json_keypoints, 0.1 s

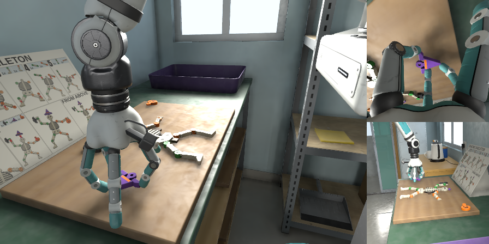R 511 232 54, 0 0 -100, 98 17 0, 52, tips 0 -37 146, 107 -35 134, 21 30 147, -16 22 147, -106 -35 135. Base. Camera 270 527 325, 33 -86 -39, -94 -35 -4
{"arm": {"points": [510.4, 232.5, 173.9, 475.3, 226.2, 53.8, 545.8, 238.7, 54.0], "thumb": [0.0, -37.0, 146.5], "index": [107.2, -34.7, 134.0], "middle": [21.4, 30.2, 146.5], "ring": [-15.7, 22.4, 146.8], "little": [-106.1, -34.5, 134.8]}, "base": [0.0, 0.0, 0.000]}

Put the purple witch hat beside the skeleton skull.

{"arm": {"points": [523.7, 217.6, 181.9, 495.6, 214.9, 61.9, 552.1, 220.0, 61.9], "thumb": [0.0, -34.4, 145.5], "index": [102.2, -32.7, 138.0], "middle": [20.4, 28.2, 145.5], "ring": [-14.7, 19.8, 145.3], "little": [-102.6, -33.0, 137.6]}}
